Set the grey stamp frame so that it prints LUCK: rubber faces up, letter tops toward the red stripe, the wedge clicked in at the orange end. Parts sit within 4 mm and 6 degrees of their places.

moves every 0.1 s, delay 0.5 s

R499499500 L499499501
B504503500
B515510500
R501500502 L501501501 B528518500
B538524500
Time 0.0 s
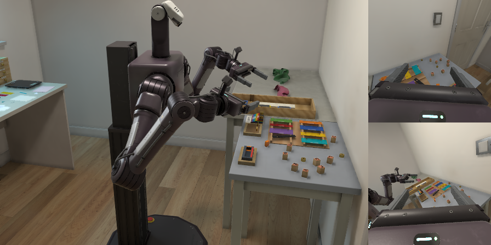C523 R547600545561507579575525439110e453650499 L578615645569529434430509430110e500656715

B543528500
B542527500
B533522500
B521514500
hold
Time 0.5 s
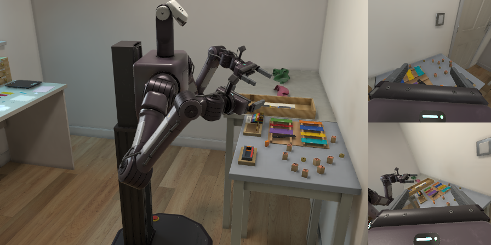C523 R558600550561507579575526439110e464650504 L589615650570529434430509429110e511656720

hold
hold
hold
hold
hold
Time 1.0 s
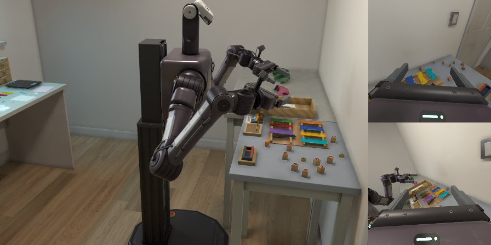C523 R576600559561508579575526439110e481650513 L607616659569529434430508430110e528656729

hold
hold
hold
hold
R505504501499500501460
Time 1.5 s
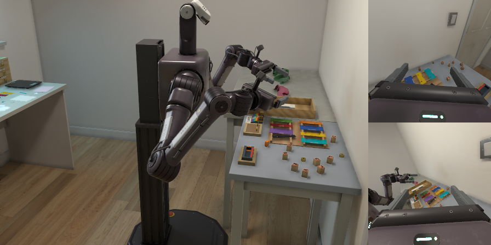C523 R575600558561507579575526439110e480650512 L606615658569529434430509430110e527656728

R513510503498500502460
R525518504496501505460
R535526506493501507500
R541532507492502508500
R542534507492503508460
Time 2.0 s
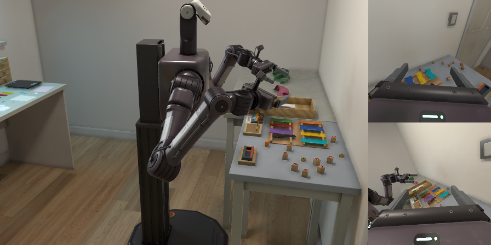C523 R575601558561508579575526439110e480649512 L606615658569529434430509430110e527656728

R535529505492502508460
R526523503493502507465
R522519503493502506500
R520518502494502506500e512447486
R515515498495503505500e513470493
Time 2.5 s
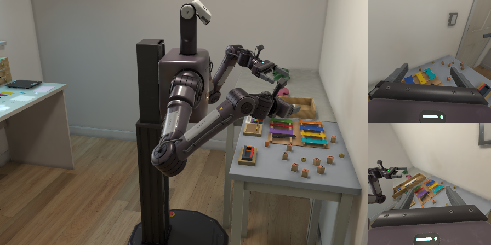C523 R595616562560525576571527435068e487634500 L606615658570529434430509429110e527656728

R511511498496503504500e517502500
R509510501496501503500e520512502
R509511502496501503500e522513503
R509510502496501504500
R509510501496501504500
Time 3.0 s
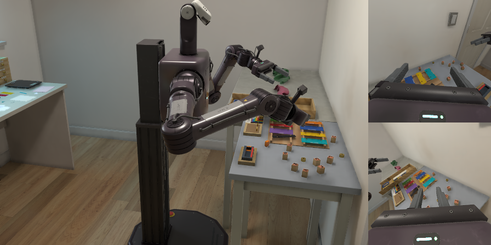C523 R607627563559541569565527429033e494613493 L606615658570529434430509429110e528656728

R509510501496501504500
R515520500492503508500
R523534498485506514500
R524541498480507518500e560499519
R519541496478508520500e558483520
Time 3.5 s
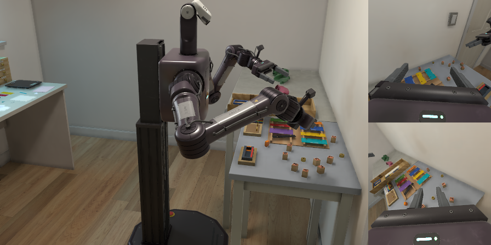C523 R613633563557550565561526426033e505620495 L606615658569529434430509429110e527656728

R514541493477509519500e552475521
R511541492477509517500e546473523
R507537492482508513500e536481522
R504530494488505508500e521489515
R501522497494503504500e512493509
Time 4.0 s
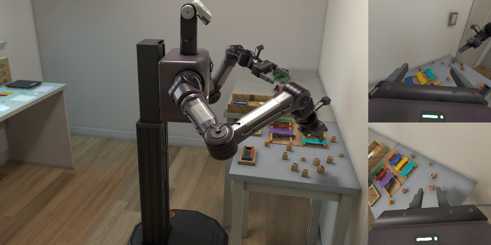C523 R624652562545580541547518414033e531620503 L606615658570530434430509429110e527656728

R500512499e504496503
R499505500e501496500
R499502501e499497499
R499501501e500499500
hold
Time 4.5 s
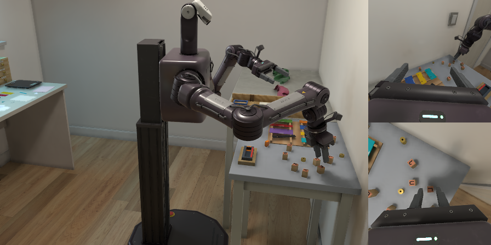C523 R629670559529595511535500406033e547611513 L606615658569529434430509429110e527656728

hold
hold
hold
hold
hold
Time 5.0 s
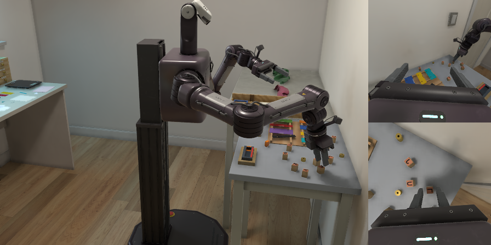C523 R629672559530595511534500406033e547609512 L606615658569529434430509429110e527656728

R498499500
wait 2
R497505499e499498499
R496511499500499500500e498497498
R497513499e499499499
R498512499
R499506500
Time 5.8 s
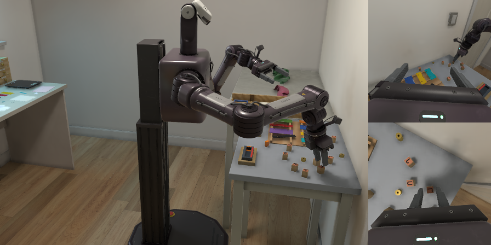C523 R628672559529595511534500406033e547609512 L606615658569529434430509430110e527656728

R499502500
hold
R499499500500500499467
hold
R499500500500500500500
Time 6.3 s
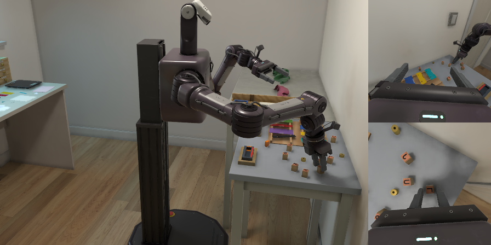C523 R627678559529595511535500406033e546609511 L606615658569529434430509430110e527656728

hold
hold
hold
hold
hold
R499492500
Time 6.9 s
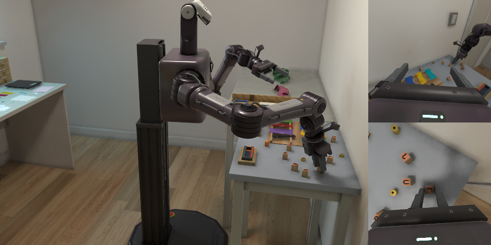C523 R628678559530595511535500406019e545609511 L606615658569529434430509430110e527656728

R498483500500501500500
R493471503500506501500e502482500
R486464506500512501500e501468499 Le501500500
R476469509501521502500e498465499
R468481512502528503500e498471500 Le501499500
R465491514502531502500e500474503
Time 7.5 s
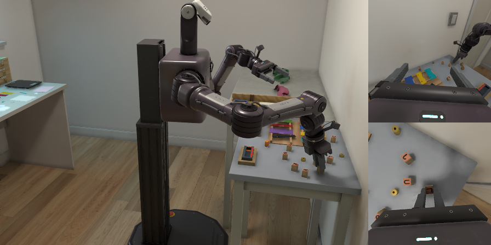C523 R627675559530595511534500406018e545608511 L606615658569529434430509430110e527656728

R465496514502532501500e502474506
R464499514502533501500e505473511
R465499514502533501500e507471515
R465499514501533501500e509470519
R464499514501532501500e509469522
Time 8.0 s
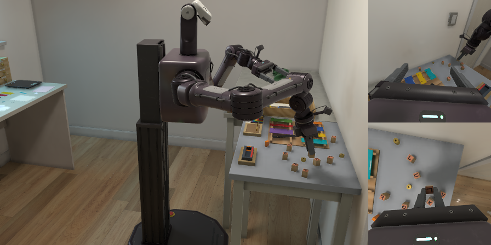C523 R614662564530596501494503400018e544592510 L606615658569529434430509430110e527656728

R464500514501532501500e508468525
R465500514502533502500e507469528
R465501514501533502500e506470531
R465501514500532502500e505471533
R466501514499532503500e503473534
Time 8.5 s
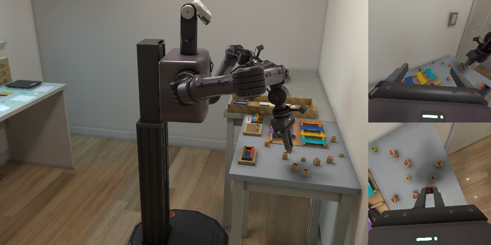C523 R595661572525596486437505422018e547576518 L606615658569529434430509430110e527656728

R466501514499532503500e502478533
R467503513497532502500e506490526
R469505512497529501500e508497522
R475507509497523501500e507498519
R483509506497516501500e508501515
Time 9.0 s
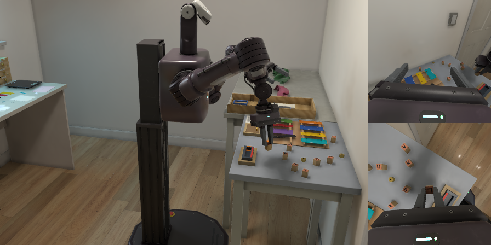C523 R576662579509596475404502473018e549559536 L606615658569529434430509429110e527656728

R491509503499508500500
R497507501
R499504499
R499502499500500500500
hold
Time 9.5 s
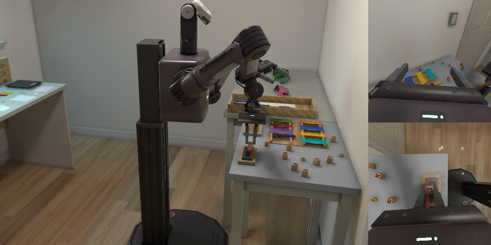C523 R561665585493595469402500520018e552556548 L606615658569529434430509430110e527656728

hold
hold
hold
hold
hold
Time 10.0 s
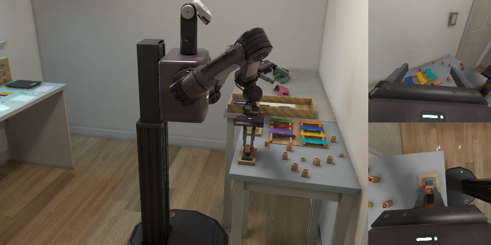C523 R561668585493595469402500522018e554557549 L606615658569529434430509430110e527656728

R499500498
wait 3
R499502497
R498505494
R498508493
R498509494
R498509496
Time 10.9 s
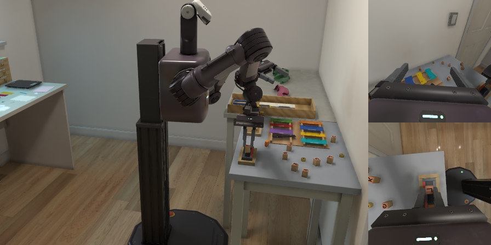C523 R561668585493595469402500522018e554557548 L606615658569529434430509430110e527656728

R498508497
R498506497
R498504497
R499502497
hold
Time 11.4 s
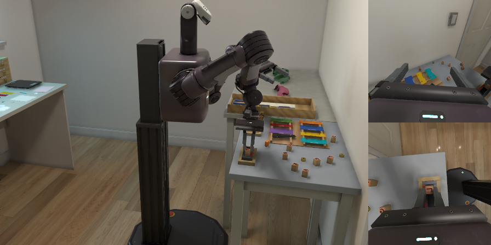C523 R560672583493595469402500522018e555559547 L606615658569529434430509430110e527656728

hold
R498500497500500500514
hold
hold
hold
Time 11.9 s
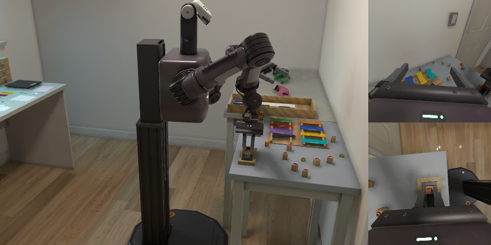C523 R560674582493595469402500522018e556561547 L606615658569529434430509429110e527656728

R499500499
hold
hold
hold
R499499499
hold
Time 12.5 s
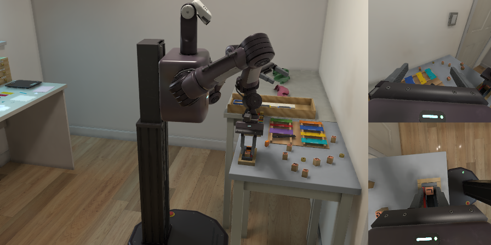C523 R560674581493595470402500522032e556561546 L606615658569529434430509430110e527656728

hold
R499492499
R502484499500501499500
R514478498502505493500e485486491
R528475496504510487500
R540482495506515482500
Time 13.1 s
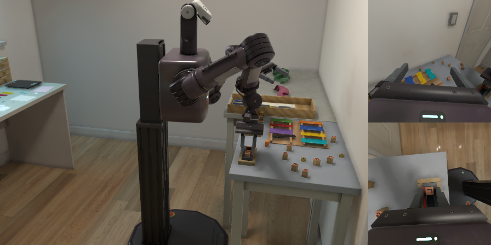C523 R560674581493595469402500522032e556561546 L606615658569529434430509430110e527656728

R547492494508518480500
R551498494510519480500e494507480
R552500494512519482500e496510481
R552500494514519485500e498514480
R552500494515519487500e499517480
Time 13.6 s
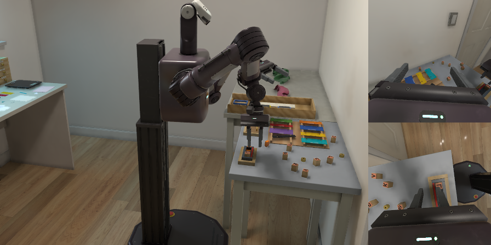C523 R572664581506597475408515536032e548555539 L606615658569529434430509430110e527656728

R553501494516519490500e502519483
R553501494518519494500e504521486
R552503494518519497500e507522490
R548506494517517498500e510523495
R536511496513513499500e510520498
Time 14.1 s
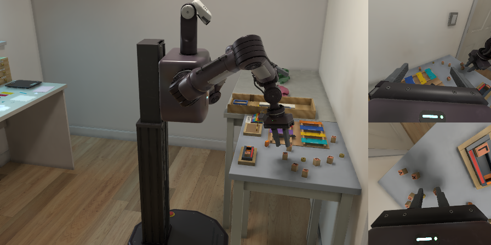C523 R601664578529595491435526571032e547562528 L606615658569529434430509429110e527656728

R522514498509508500500
R509512500505504500500
R502508501
R499504501
R498502500
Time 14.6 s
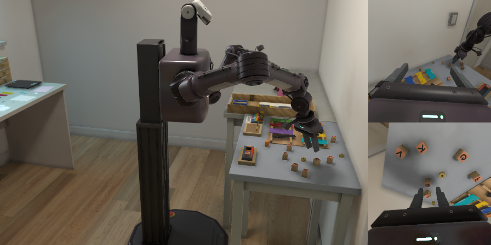C523 R628667575534594510464504593032e550573524 L606615658569529434430509429110e527656728

hold
hold
hold
R500506500500499499500
R500512500
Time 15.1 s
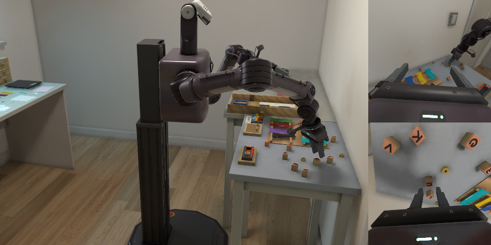C523 R630671575534593512467500594032e552576524 L606615658569529434430509430110e527656728

R500514499500499500500e505516498
R500512499
R499508499
hold
hold
R499499500500500500467
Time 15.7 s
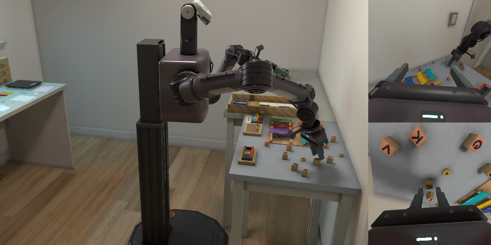C523 R631675575535593513466500594032e553580523 L606615658569529434430509430110e527656728

hold
hold
hold
hold
hold
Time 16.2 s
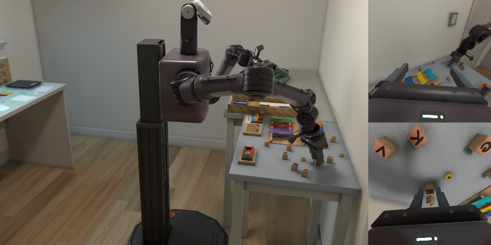C523 R631678575534593513465500594032e554582523 L606615658569529434430509430110e527656728

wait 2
R499492500
R497483500500499500500
R489471501499496500500
R479463504499492500500
R464469507499486500500e478483486
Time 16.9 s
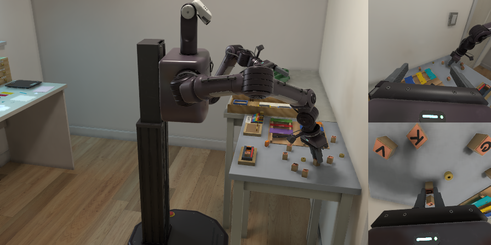C523 R631678575534593513465500594018e554582523 L606615658569529434430509430110e527656728

R452480509498481500500e474487482
R446490510498479500500e474493481
R445495511499478500500e475497482
R445498511500477500500e476500483
R445499512500477501500
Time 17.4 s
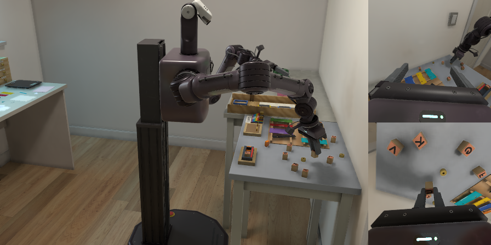C523 R624665576533593515457501590018e546574518 L606615658569529434430509430110e527656728

R445500512500477501500
R446501511500477502500
R447502511501478502500
R450504511502479502500
R460507508502484501500
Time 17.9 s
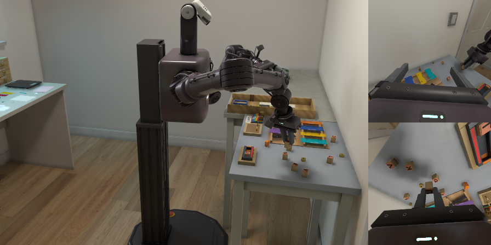C523 R595660582526593525424504565018e532573508 L606615658569529434430509430110e527656728

R473509505501489501500
R486509503501494501500
R495507501
R499504500
R499502500
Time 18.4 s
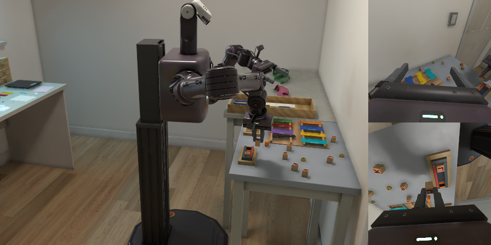C523 R567662588511593534404501529018e522578501 L606615658569529434430509430110e527656728

R499501500
hold
hold
R500506500
R500512500e506511499
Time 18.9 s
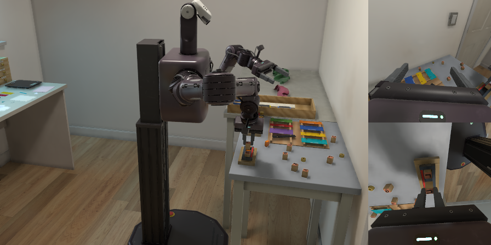C523 R562666589508593536402500522018e523580500 L606615658569529434430509430110e527656728

R499512500e505514498
R499509499e503510499
R499509499e503507499
R498509498
R498506497
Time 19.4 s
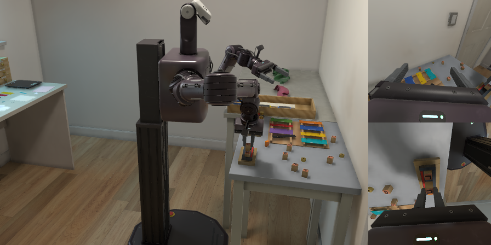C523 R562668589508593536402500522018e523580500 L606615658569529434430509430110e527656728

R499504497
hold
hold
hold
R498500499500500500514
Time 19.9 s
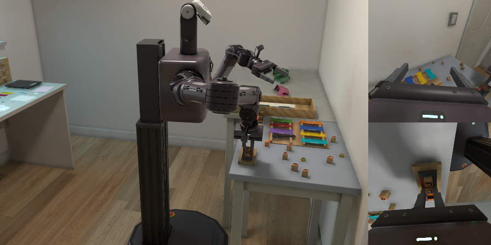C523 R561674588508593536402500522018e524586499 L606615658569529434430509430110e527656728

hold
hold
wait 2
R500499500
hold
hold
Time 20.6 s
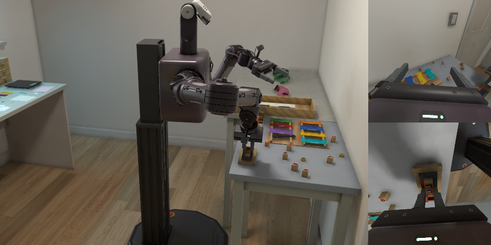C523 R561675587508593536403500522030e524587499 L606615658569529434430509430110e527656728

hold
hold
hold
R499499501
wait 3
R499493500
R501485501500498499500
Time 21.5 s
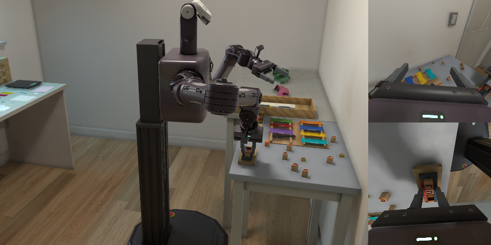C523 R562675587508593536403500522032e524587499 L606615658569529434430509430110e527656728

R510477505499492495500
R521474509499485491500
R531481513499479488500e517484512
R537491515499475485500
R539497516498473484500
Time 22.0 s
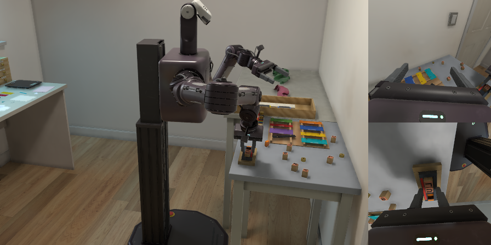C523 R562671588508593536402500521032e524586499 L606615658569529434430509430110e527656728

R539499517497473483500
R539499517497473483500
R539499516497473483500e522493519
R539499516496474482500
R539499516496474482500
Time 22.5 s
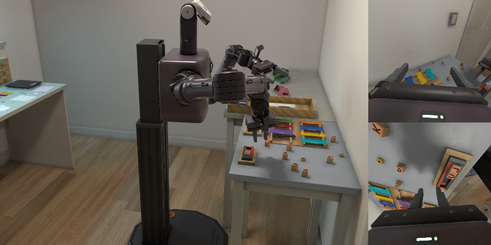C523 R579663595514591539405523481032e533579506 L606615658569529434430509429110e527656728

R539499516496474483500
R539499515495474483500
R539499515494474482500e520496525
R540499516494475482500e519496526
R539499516495475482500e518499526
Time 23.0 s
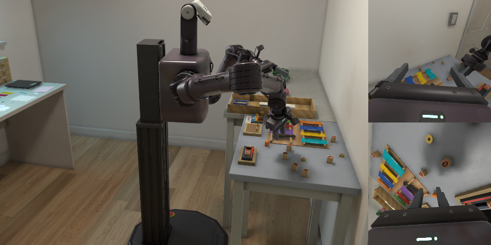C523 R601663605523588542439547436032e546576517 L606615658570529434430509429110e528656728

R539500515494475483500
R539499515494475483500
R539499516494475482500
R539499515493475482500e517513527
R539499515493476482500e516517527
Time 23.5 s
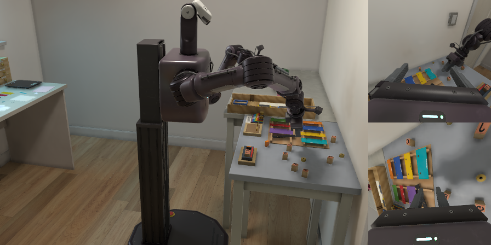C523 R624663614529584547493550414032e556575530 L606615658570529434430509429110e527656728

R539499516494476481500e516520529
R538500515493476481500e514521531
R537502514493478482500e513526532
R535505513494480483500
R525510510495485487500
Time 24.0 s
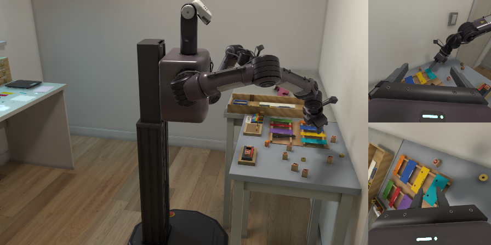C523 R644663623532580551544535417032e563578543 L606615658570529434430509429110e527656728

R514513506497491492500
R505511501499497496500
R500507498
R498503498
R498502499500500500500
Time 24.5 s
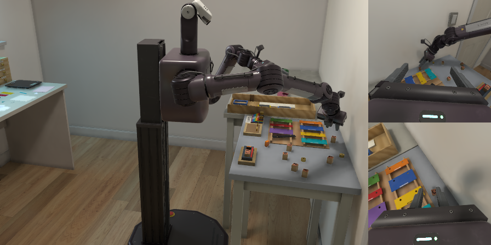C523 R665666632535575556582503444032e571592563 L606615658570529434430509429110e527656728

hold
hold
hold
hold
hold
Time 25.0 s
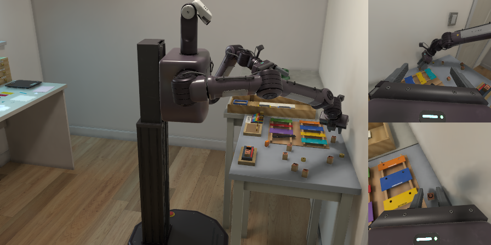C523 R667670633536574556584500446032e571595566 L606615658569529434430509430110e527656728

hold
R498499498
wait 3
R498501498500498500500
R498504498500496500500
R498509498500495500500
